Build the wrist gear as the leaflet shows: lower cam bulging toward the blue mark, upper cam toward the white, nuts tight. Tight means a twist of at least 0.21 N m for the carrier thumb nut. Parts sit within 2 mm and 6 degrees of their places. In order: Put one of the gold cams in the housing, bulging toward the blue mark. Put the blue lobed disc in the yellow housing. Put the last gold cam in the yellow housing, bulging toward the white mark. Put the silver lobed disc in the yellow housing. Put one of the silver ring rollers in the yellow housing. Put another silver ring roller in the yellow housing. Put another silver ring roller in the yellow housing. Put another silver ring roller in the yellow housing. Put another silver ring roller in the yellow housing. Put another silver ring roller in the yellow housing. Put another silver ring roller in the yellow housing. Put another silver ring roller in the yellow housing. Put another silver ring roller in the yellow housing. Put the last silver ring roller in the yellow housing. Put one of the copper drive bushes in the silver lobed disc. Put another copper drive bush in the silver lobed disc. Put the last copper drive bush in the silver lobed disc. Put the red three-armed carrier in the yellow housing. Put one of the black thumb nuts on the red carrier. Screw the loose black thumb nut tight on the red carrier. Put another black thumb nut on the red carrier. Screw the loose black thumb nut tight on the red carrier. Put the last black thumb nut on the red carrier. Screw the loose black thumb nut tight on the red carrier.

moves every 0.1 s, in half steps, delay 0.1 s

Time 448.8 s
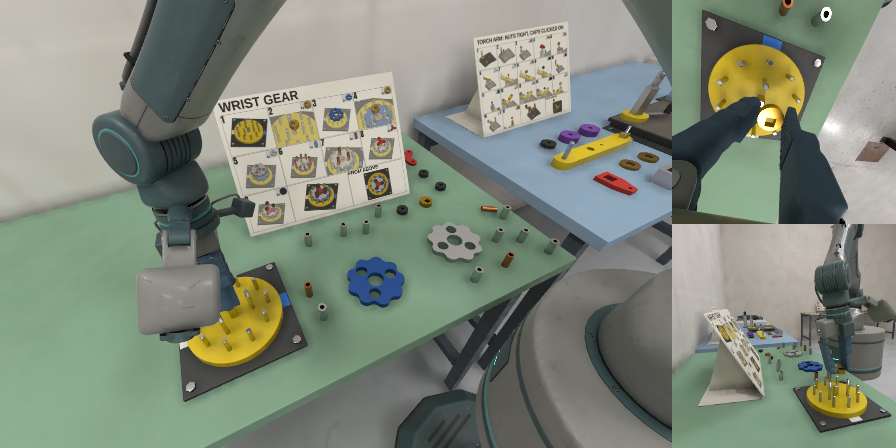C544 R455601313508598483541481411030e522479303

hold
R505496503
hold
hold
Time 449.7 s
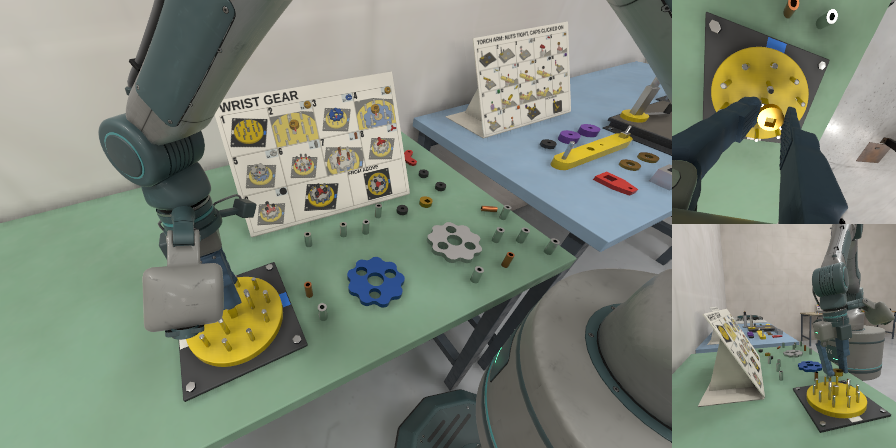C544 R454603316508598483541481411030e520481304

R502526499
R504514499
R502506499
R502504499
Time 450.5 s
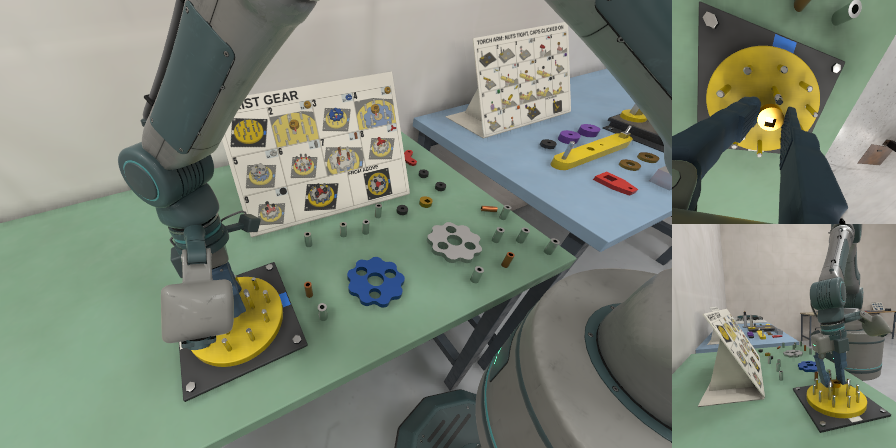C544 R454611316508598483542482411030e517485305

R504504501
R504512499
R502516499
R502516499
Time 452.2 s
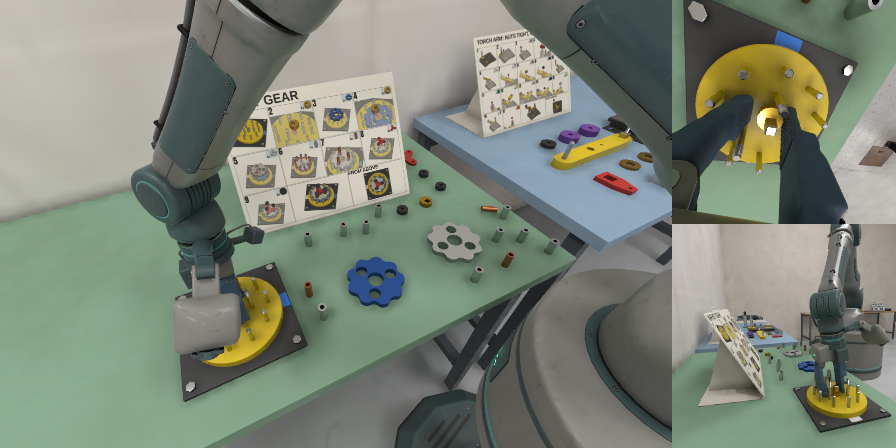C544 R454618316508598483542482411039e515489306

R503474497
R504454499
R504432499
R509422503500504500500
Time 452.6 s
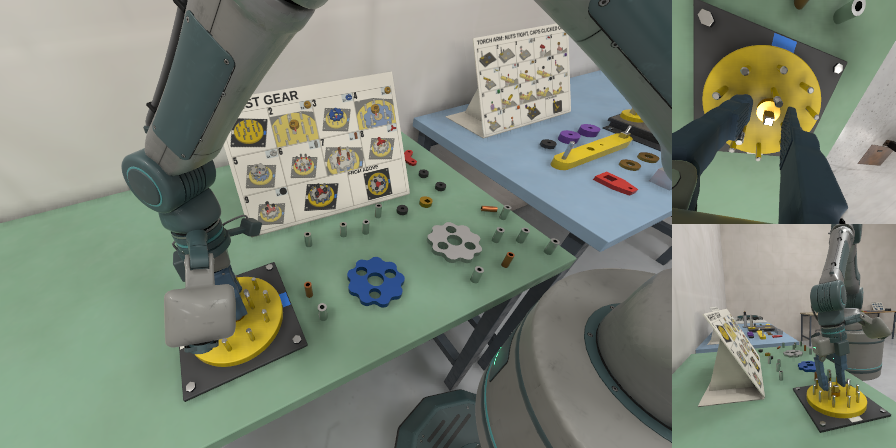C544 R454611316508598483542482411039e517486305

R548442518500520500500
R591474536499538498500
R611496546499556498500
R614510548501566497500
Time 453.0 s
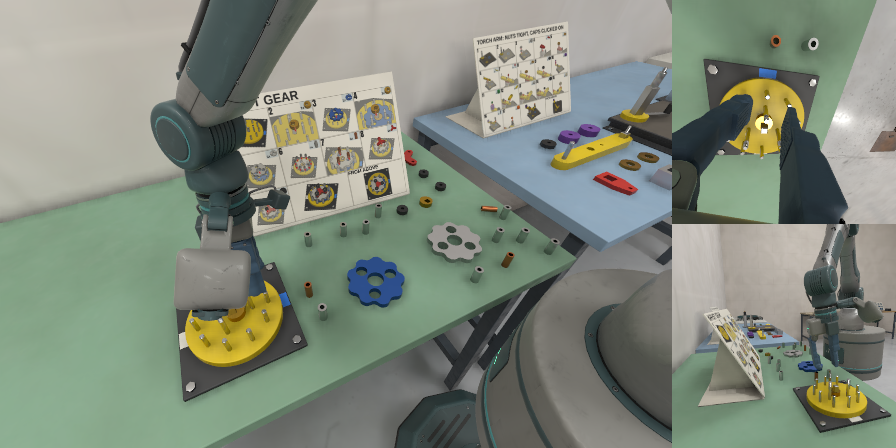C544 R467601321504598482522482404039e527475306

R613518546501572496500
R613522544501576496500
R613526544499576496500
R611530544499572496500
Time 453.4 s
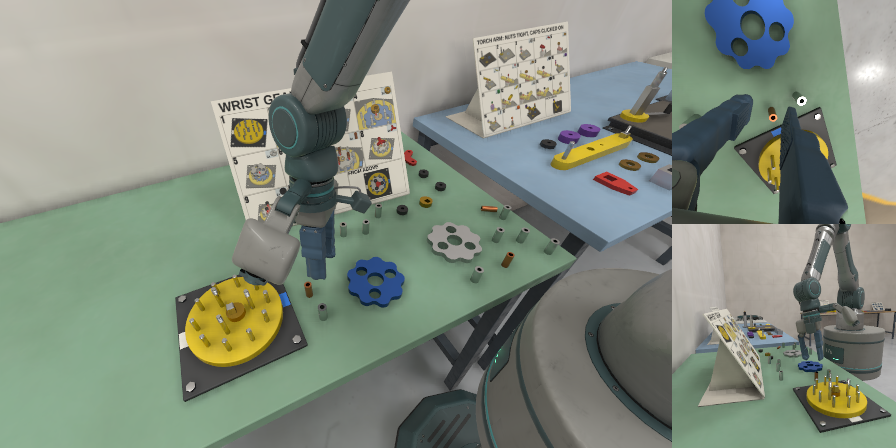C544 R491606331496598482468481407039e540467312

R599532542501560497500
R586534533501546497500
R562534524501530497500
R538532515501518497500
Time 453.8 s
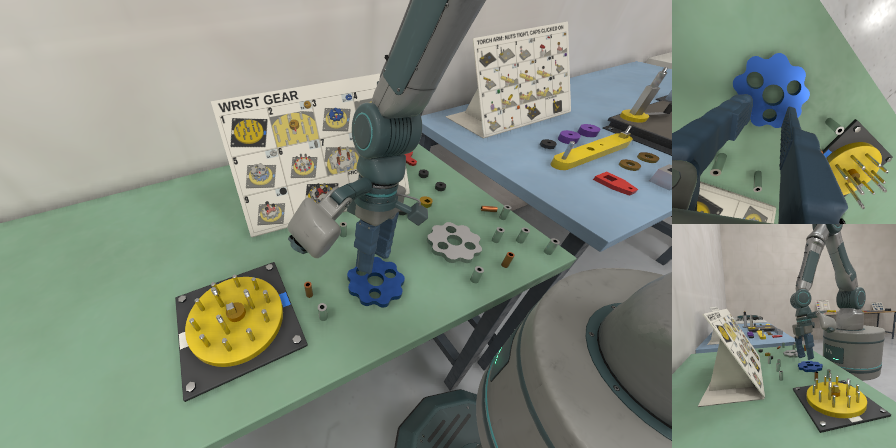C544 R512614339490598483432481429039e549466320

R519520507501508497500
hold
hold
hold
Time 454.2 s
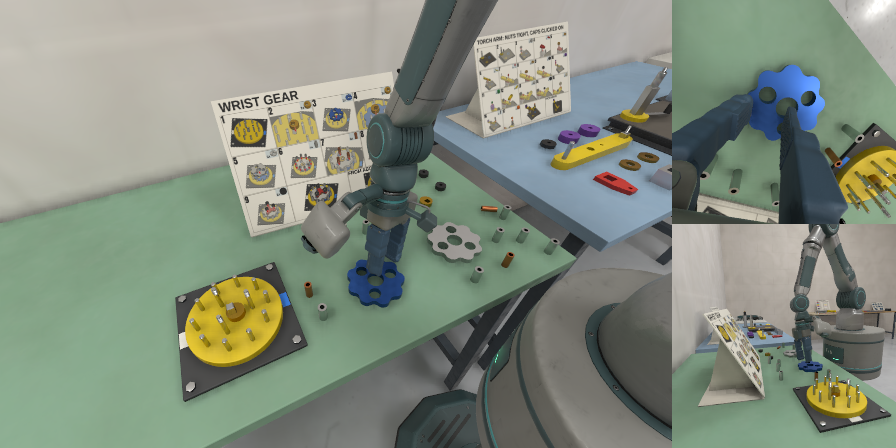C544 R515618341490598484428482433039e549468324

hold
R506506492501502502524
R510514484
R508514487500500500500
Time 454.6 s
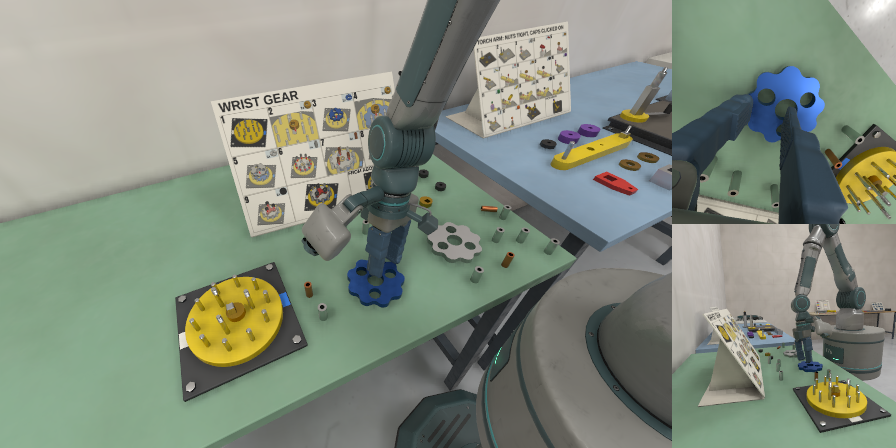C544 R516619340489598485427482434040e549468324

R503510497
R500506500
R500506500
hold
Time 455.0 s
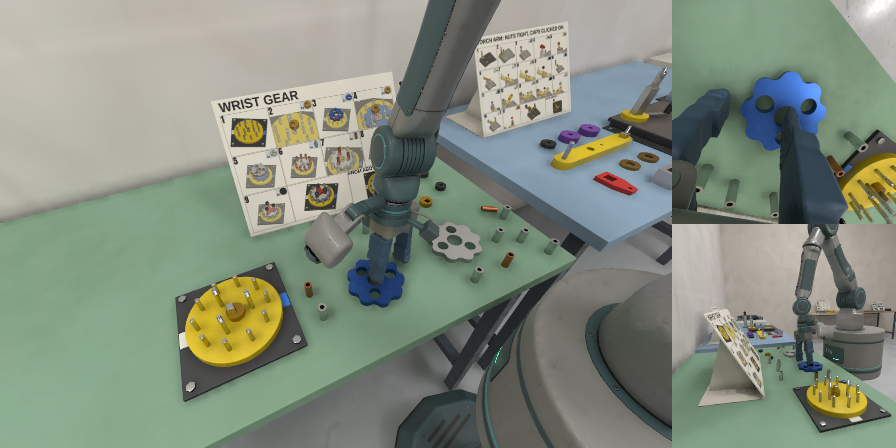C544 R516621339490598485427482434063e547469326

R500500500
R499500503
R499500503
R501500502
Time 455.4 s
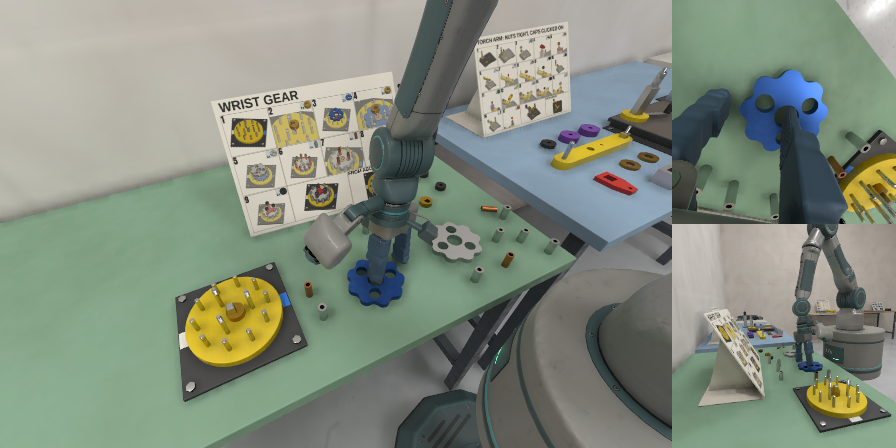C544 R516622339490598484428482434063e546470326

R500502500
R500504500504500505500
R500504500509500508500
R502504499
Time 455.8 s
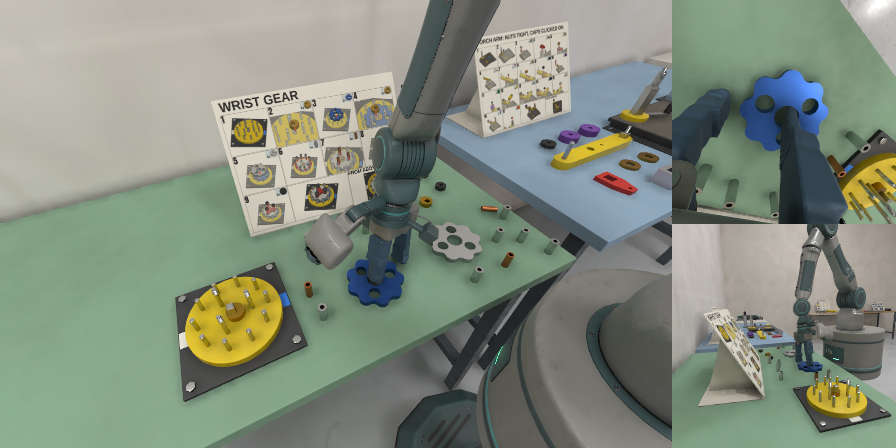C544 R515622339487598486428481433063e546470326

hold
hold
R502492499
R501480497
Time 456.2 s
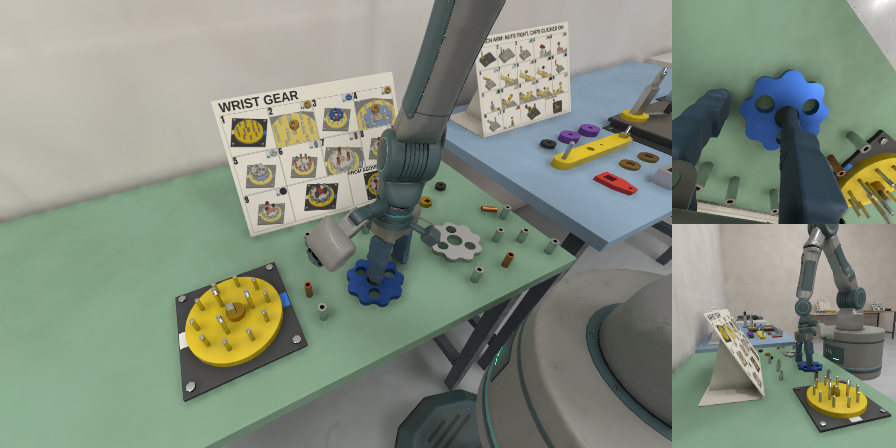C544 R515622340486598488428482433063e547470326

R503474495497500497500
R505476496494500494500
R504486499494500494500
hold
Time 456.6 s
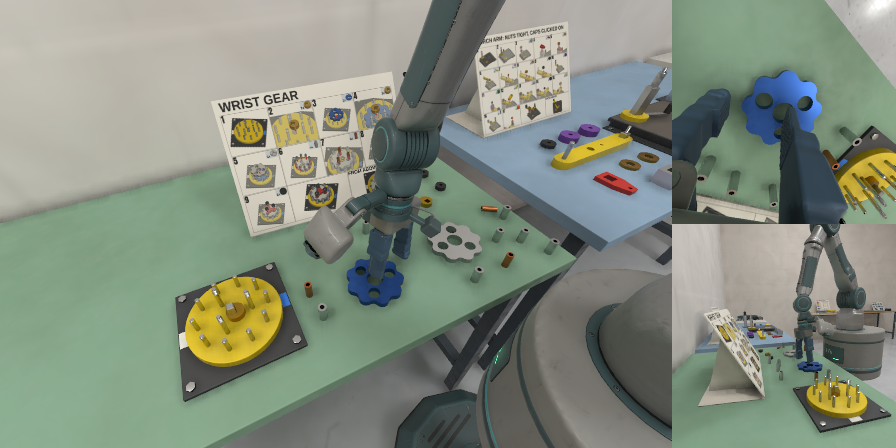C544 R516618339489598485428482433063e549467324

hold
hold
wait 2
R502510499
R504520499
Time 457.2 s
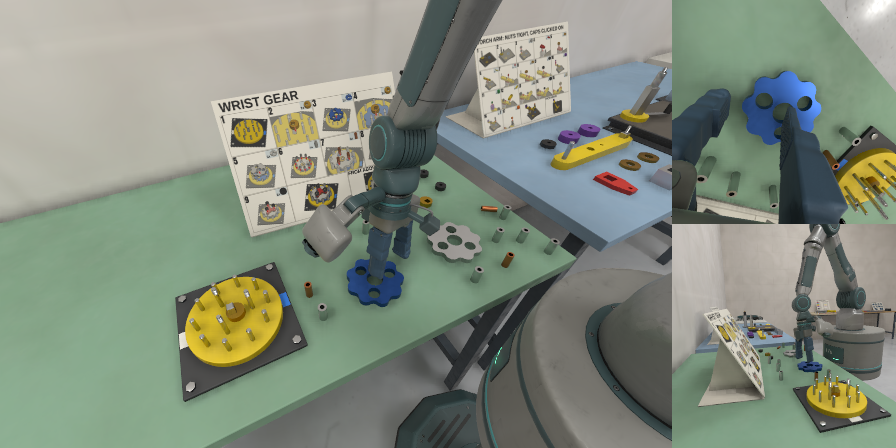C544 R516618339490598484428482433063e549467324

R502518499
R502510499
R500504500
hold
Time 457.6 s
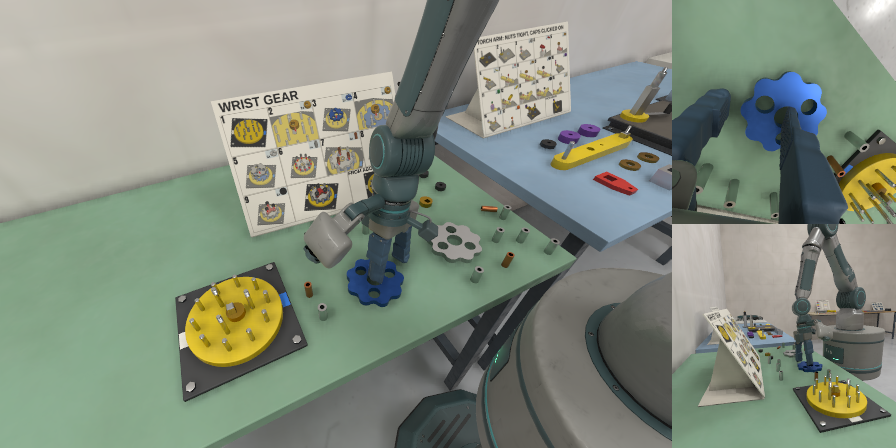C544 R516622339490598484428482433063e547470326

R499500503
R499500503
R500500500
R500502500501500502500
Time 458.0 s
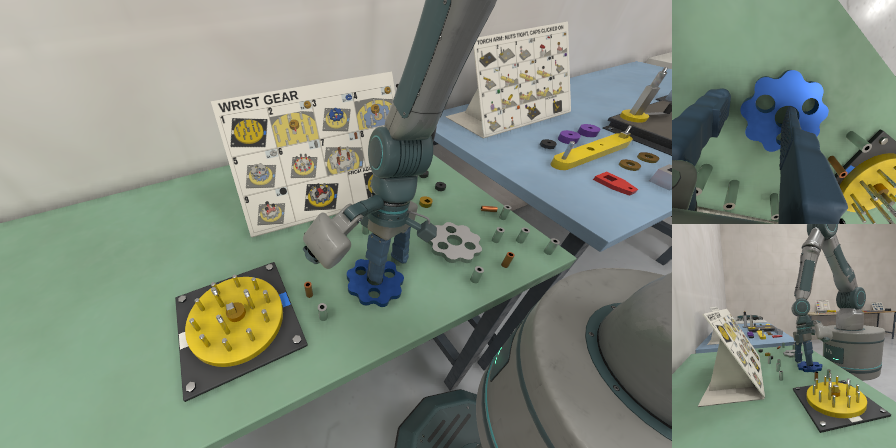C544 R515622340490598484428482433063e546470326

R499502498504500505500
R500504500509500508500
R502502499
hold
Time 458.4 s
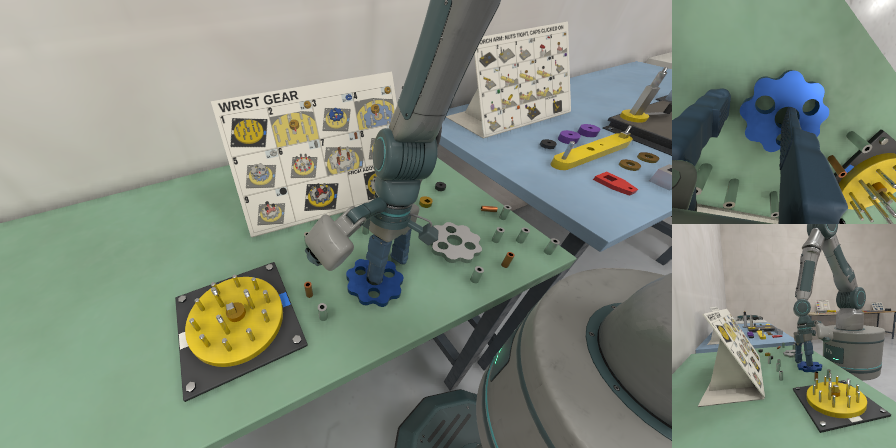C544 R515623340487598487428482433063e546470326

hold
hold
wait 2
R503500497
hold
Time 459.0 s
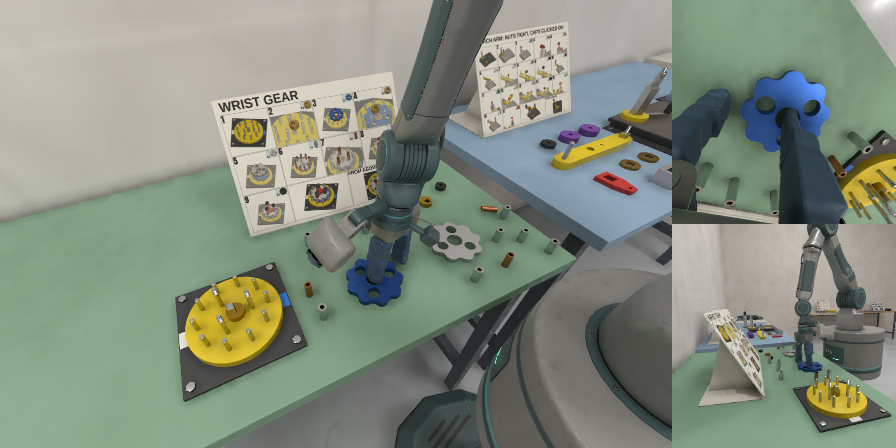C544 R515623340486598488428482433063e546470326

R501498497
hold
hold
R502498499500500500484
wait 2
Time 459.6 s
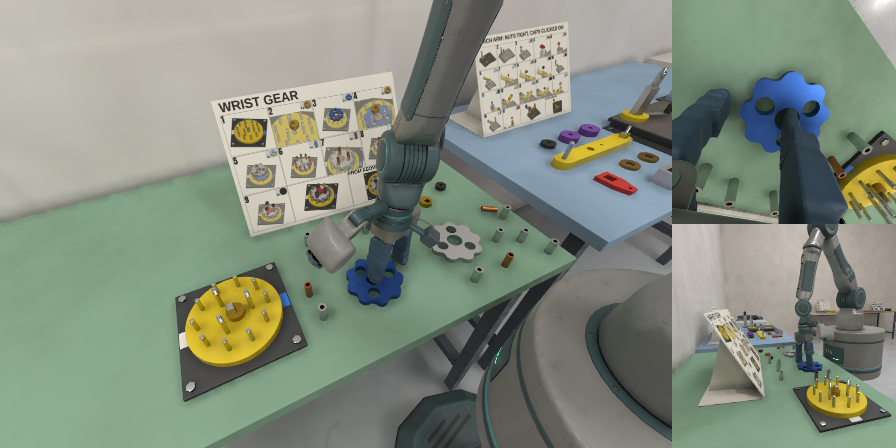C544 R515623339486598488428482433063e546470326

hold
hold
hold
R499488498500500500496
R499470498
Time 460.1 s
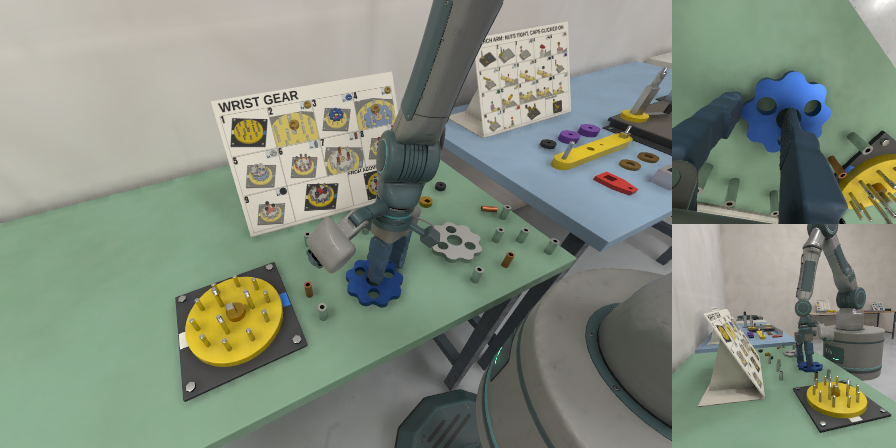C544 R516623340486598488428482433050e546470326

R490448495
R473428488
R448424483500498500500
R425430476
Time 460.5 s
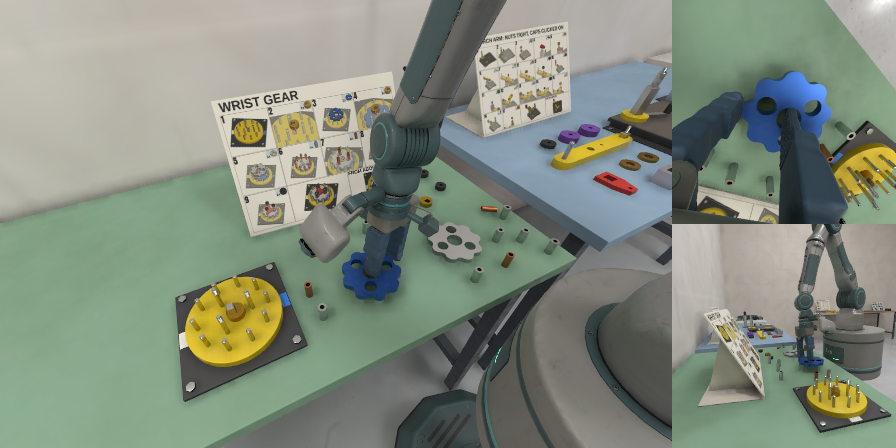C544 R512614338487598488428482433050e551464319

R407440471501498502500
R398450470
R395460468499498503500
R395470466
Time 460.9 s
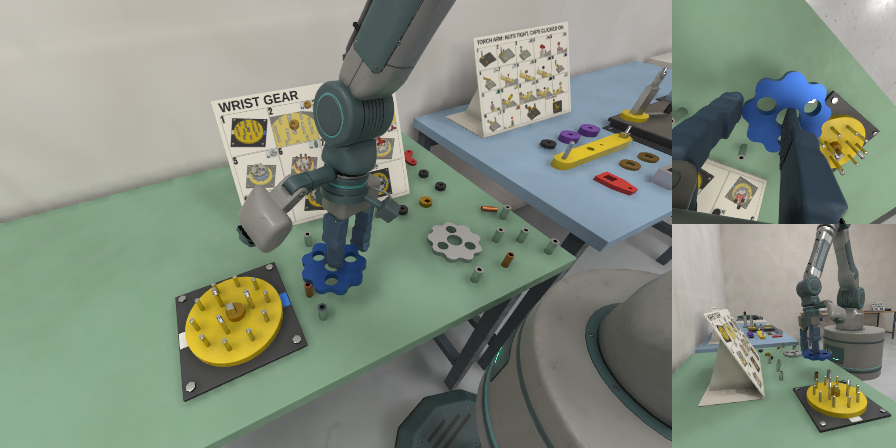C544 R493601333488599489429483432050e549461310

R392478465499498503500
R392484465
R399494467
R411502472499498503500
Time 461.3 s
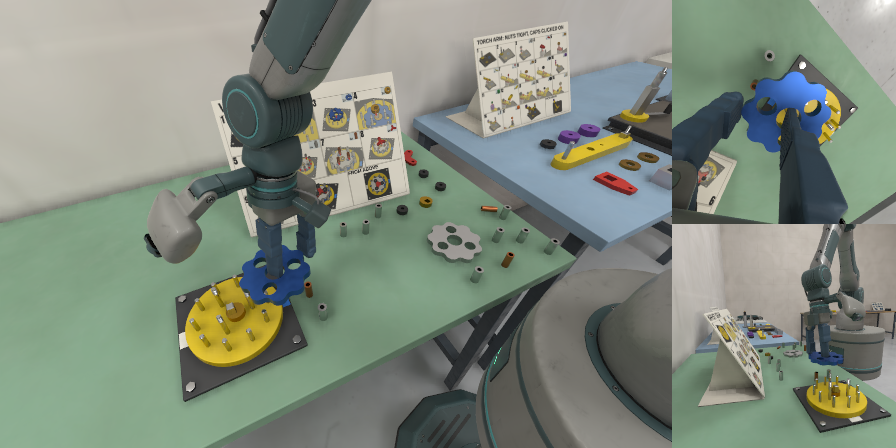C544 R470597325488599488430483431050e538466306

R430510478
R453518486
R477516493499500504500
R493504498
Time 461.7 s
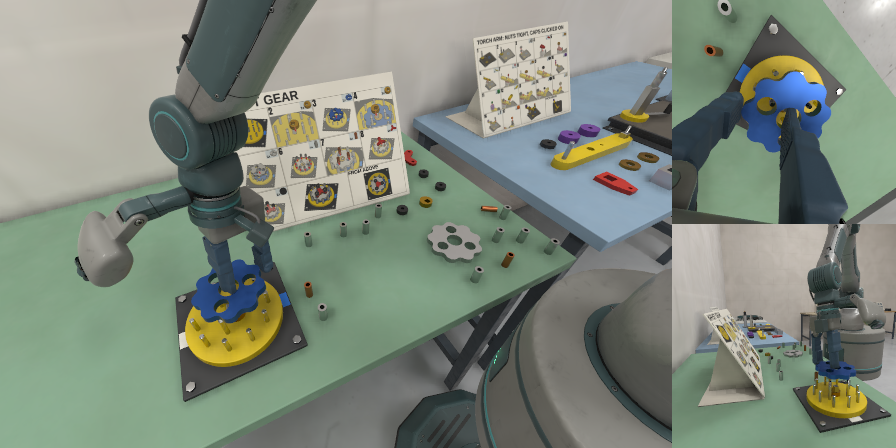C544 R454601321488599488430483430050e528474304

hold
hold
hold
hold
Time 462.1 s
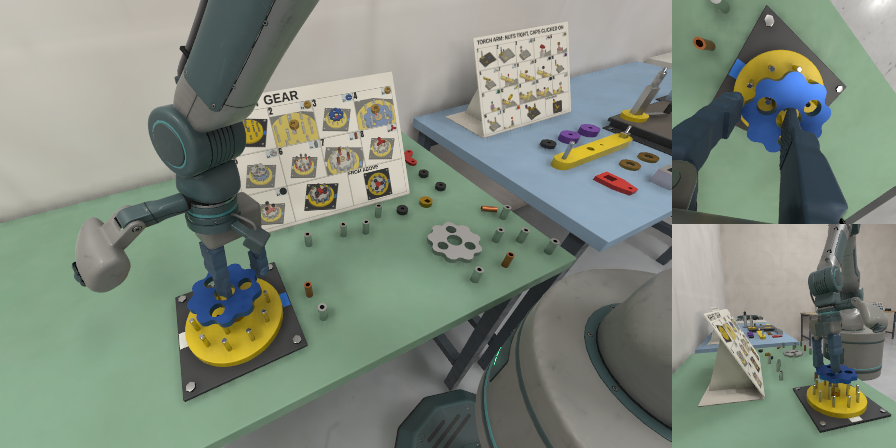C544 R452602320487598488431482430050e527474304

R503494501
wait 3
R503498501
R503504501499502503500
R503510501
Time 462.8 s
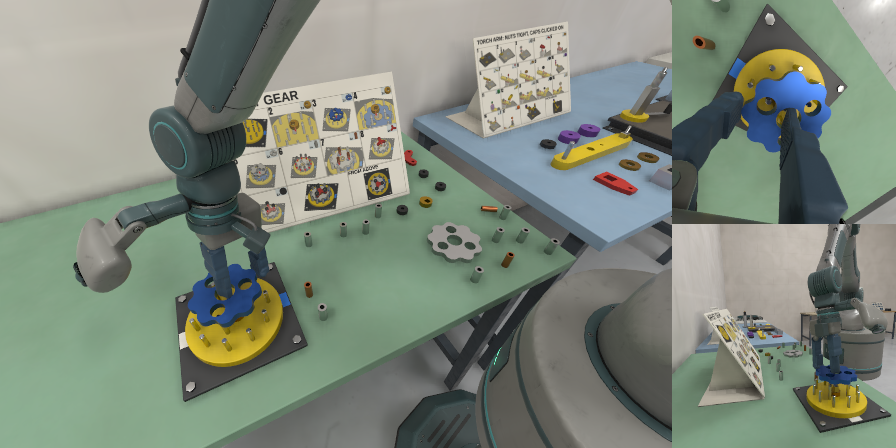C544 R452603321487598488431482430050e527475305

R504516501500502500500
R504522499
R504522499
R502514499
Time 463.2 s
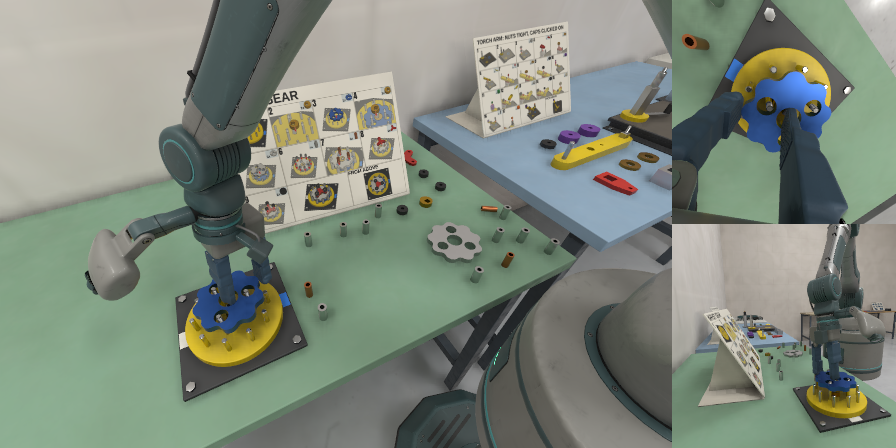C544 R452608321487598488430482431050e525477306

R503508501
R504502499
R504498499
R502496499
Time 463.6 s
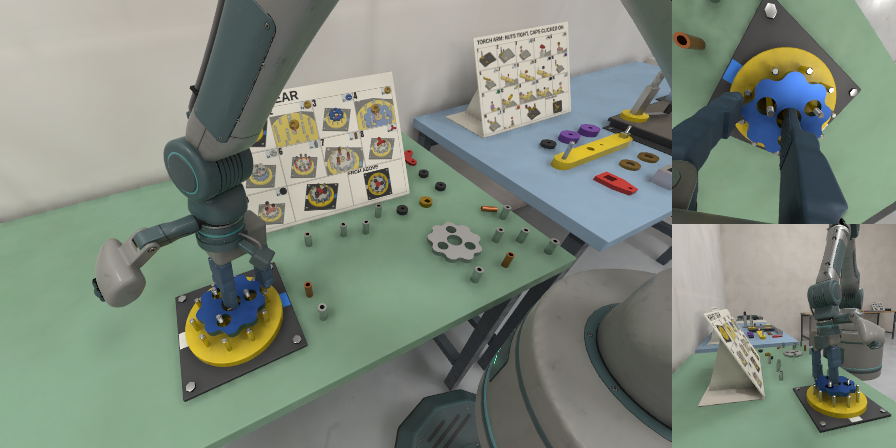C544 R452611321487598488430482431050e523479306

hold
hold
hold
R502496499501500502515
R502496499501500502514
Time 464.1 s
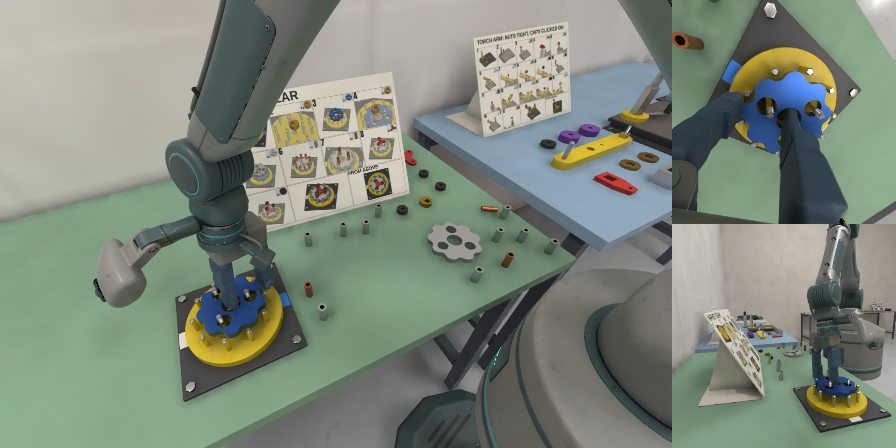C544 R452611321487598488430482431050e523479306

R502496499
hold
hold
hold
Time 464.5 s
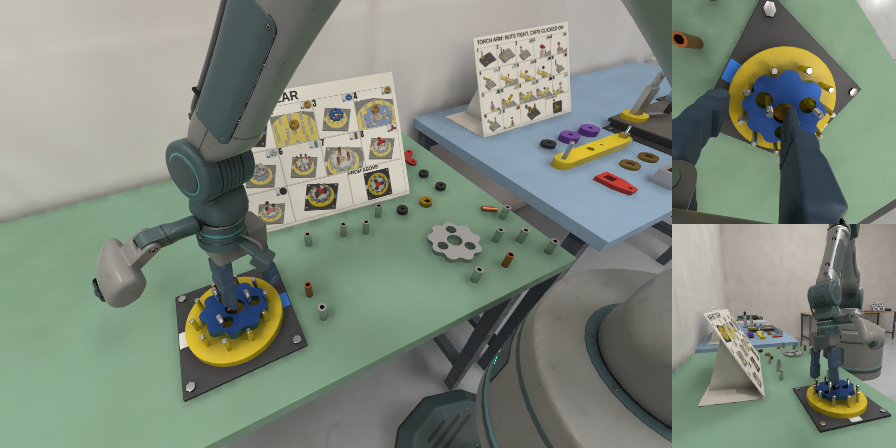C544 R452611321486598488430482431064e523479306

hold
R504494499
hold
hold
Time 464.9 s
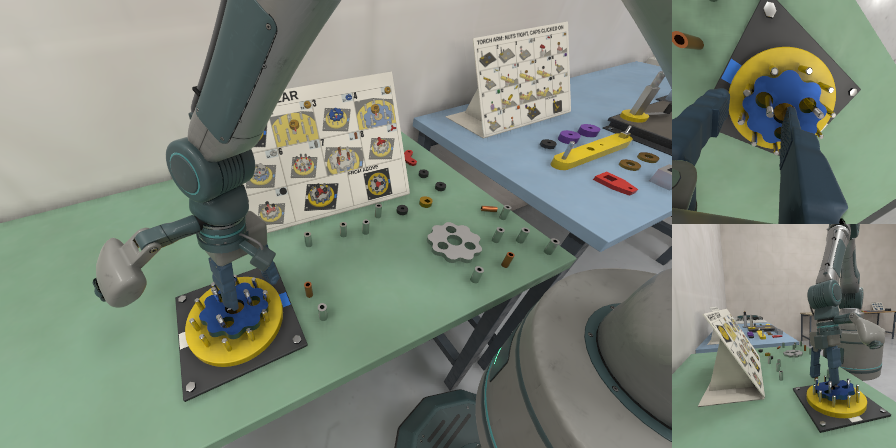C544 R452611321486598488430482431064e523479306

hold
R502486499
R503472501500494500500
R509456508503464497500
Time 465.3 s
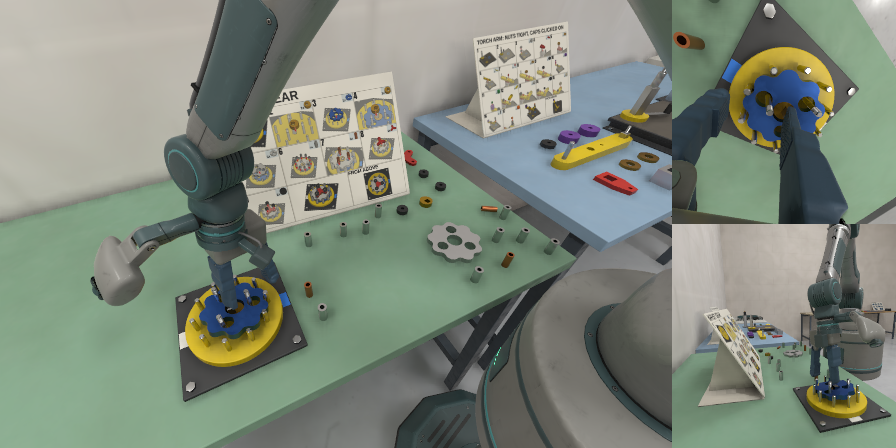C544 R452609321486598488430482431064e524478306

R518446515506434494500
R525452526509416495500
R531468532509410495500
R534486535510408497500
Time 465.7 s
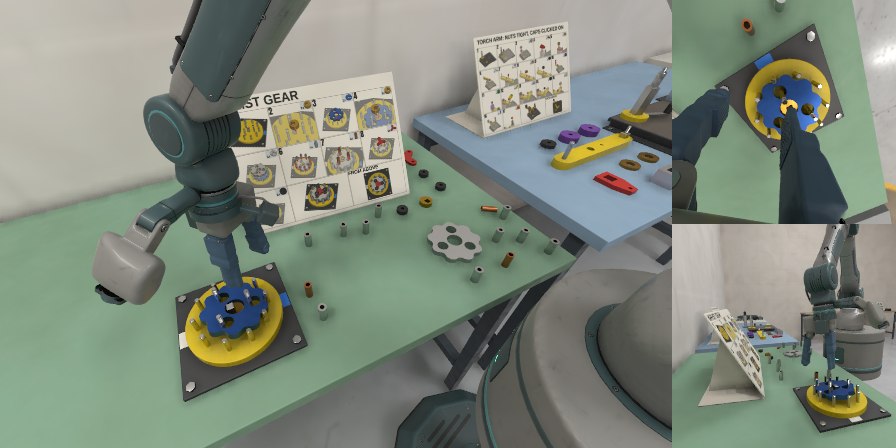C544 R456600325495599489473488405064e527475306

R534498535510410499500
R534514533511410501500
R531526530511410503500
R524538524509422501500
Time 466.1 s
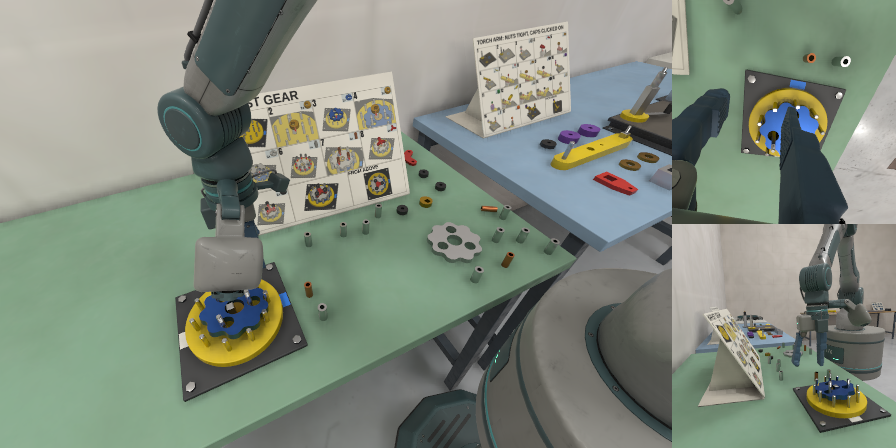C544 R463601332500600496540496409064e529474307

R515540514507440502500
R508526506504466501500
hold
hold
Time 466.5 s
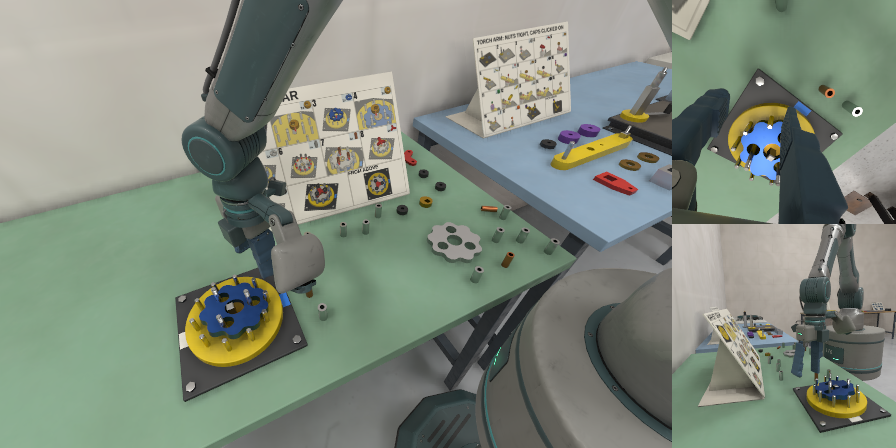C544 R465609335500600500571500430064e527476309

hold
hold
R503520501
R503540501
R503542501
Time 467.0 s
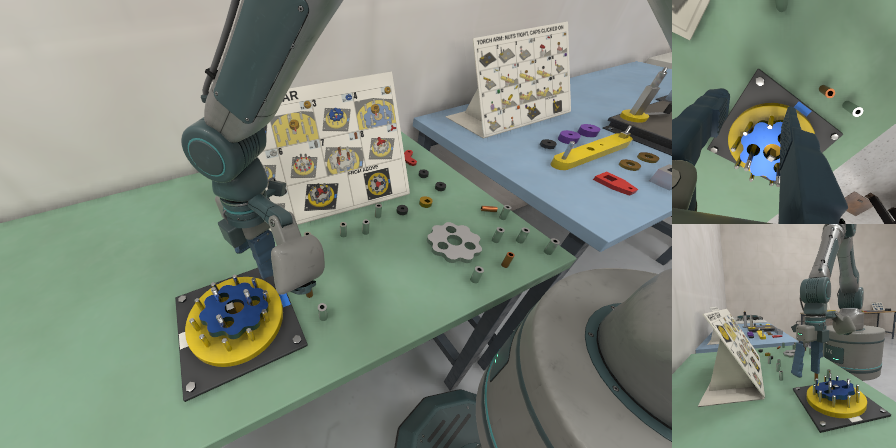C544 R465610335500600501571500430064e526477309

R502532499
R501518496
R498508492
R493500492
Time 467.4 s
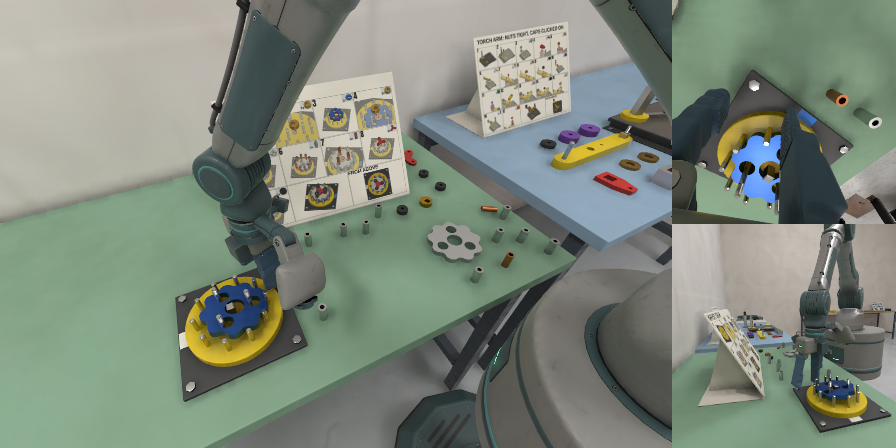C544 R465618335500600500571500429064e522482310

R493498492
hold
hold
R501498497
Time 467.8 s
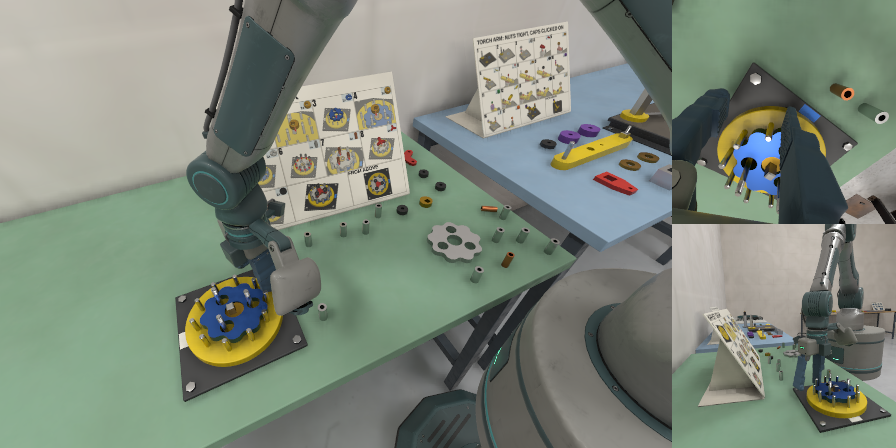C544 R463618333500600501571500429064e521482310

hold
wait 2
R508494504
R513490508
R511484509
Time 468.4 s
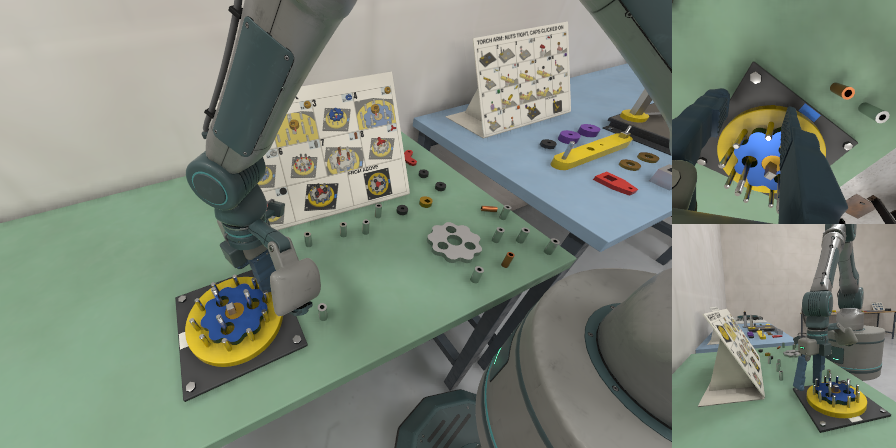C544 R464618334500600501571500429064e521482310

R508480506
R526478517498504501500
R553478534497508499500
R577480551497512499500
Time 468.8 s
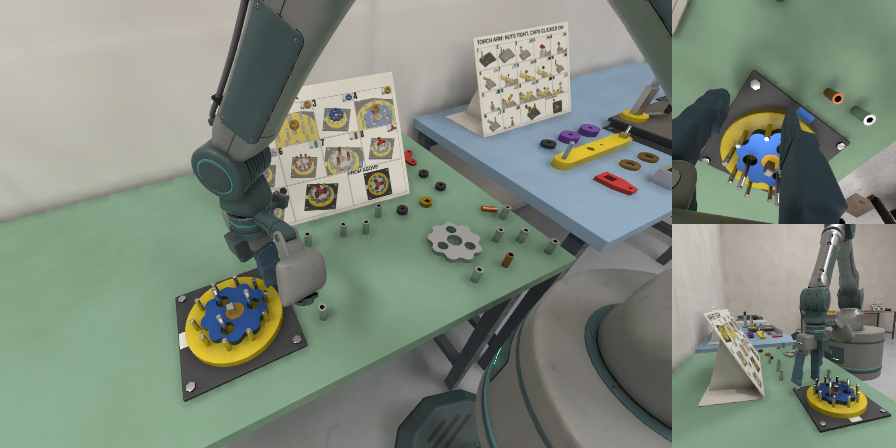C544 R467615336500600500570500429064e525479311

R593484561497514497500
R603490566496518495500
R606494569494522496500
R607496571494524496500
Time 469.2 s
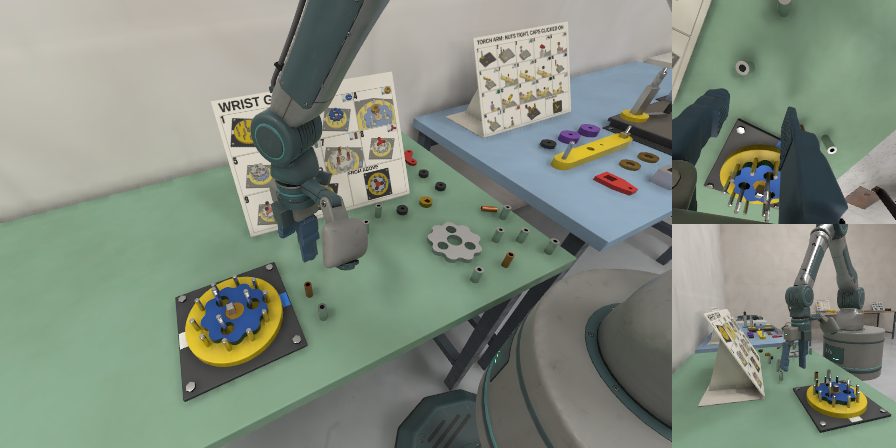C544 R485612348501600497562497422064e535474318

R609498570494524494500
R608498568494524494500
R608500568494524494500
R607502571494524496500
